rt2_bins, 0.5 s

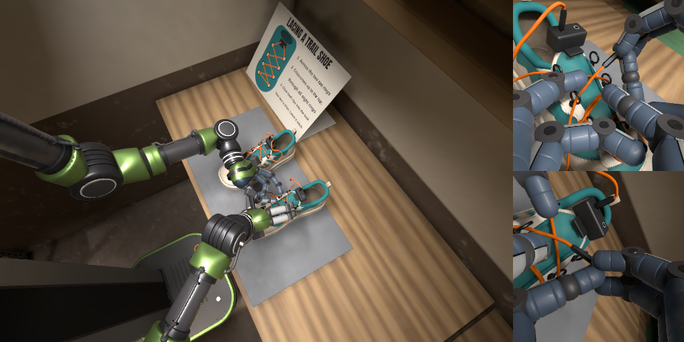R 529 -21 146, 94 -7 -34, 29 -38 88, 0, tips 0 -4 129, 12 4 131, -12 3 131. L 509 36 133, 49 -80 -35, -77 -58 25, 0, tips 0 11 145, 12 -18 146, -12 22 98. Base. Camera 361 -136 800, 19 37 -91, 89 -45 0

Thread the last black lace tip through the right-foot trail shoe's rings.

0 128 128 128 128 128 128 254 128 128 128 128 128 128 128 128 128 135 113 127 122 112 127 255 128 128 128 128 128 128 128 128 128 128 128 128
